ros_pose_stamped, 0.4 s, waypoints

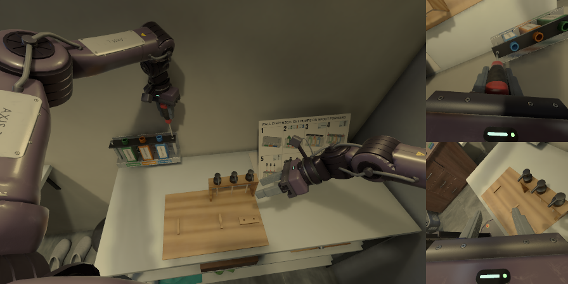R 447 -36 308, -16 73 -67, 91 -16 -38, 56. L 641 350 341, 8 3 -100, 8 100 4, 29. Base. Head 16 47. Camera 134 23 810, 65 19 -73, 28 -96 0
right_pose: {position: {x: 0.4473, y: -0.0362, z: 0.3077}, orientation: {x: -0.743, y: -0.531, z: -0.162, w: 0.374}}
right_gripper: {position: 0.0557}
left_pose: {position: {x: 0.6414, y: 0.3504, z: 0.3409}, orientation: {x: 0.039, y: 0.998, z: 0.019, w: 0.037}}
left_gripper: {position: 0.0287}
base: {forward: 0.0000, left: 0.0000, turn_left: 0.000}
head: {pan: 0.280, tilt: 0.820}

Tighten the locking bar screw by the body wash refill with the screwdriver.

right_pose: {position: {x: 0.4474, y: -0.0361, z: 0.3078}, orientation: {x: -0.743, y: -0.531, z: -0.161, w: 0.374}}
left_pose: {position: {x: 0.6410, y: 0.3514, z: 0.3403}, orientation: {x: 0.485, y: 0.874, z: 0.028, w: 0.026}}
left_gripper: {position: 0.0000}
base: {forward: -0.0001, left: 0.0000, turn_left: 0.000}
